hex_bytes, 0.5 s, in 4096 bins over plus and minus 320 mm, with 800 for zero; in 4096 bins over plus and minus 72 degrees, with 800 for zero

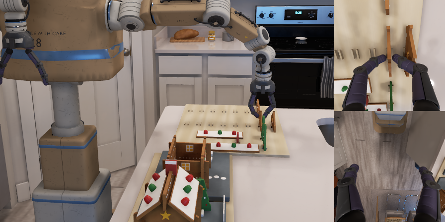R -440 314 1310, 0 100 0, 99 0 -13, 126, tips 0 -74 146, 0 74 147. L 353 544 1641, 2 99 13, 99 0 -14, 11, tips 0 14 146, 0 -14 147. Base. Camera 604, -1 30 95, 100 2 0

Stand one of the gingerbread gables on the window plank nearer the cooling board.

800800800800800800000800800800800800800800800800800800800FFF8007DD7F680082D7F1800800800
